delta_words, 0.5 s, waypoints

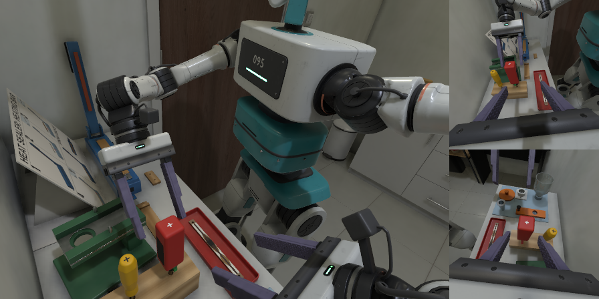R -79 399 324, 39 79 -48, -77 -1 -64, 76. L 72 361 235, -57 57 59, 72 0 70, 90. Base. Camera 599, 6 55 83, 99 -12 0

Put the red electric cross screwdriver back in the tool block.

R left 33 up 21 away 40 tipaway 0 open 52 L right 0 B500500500
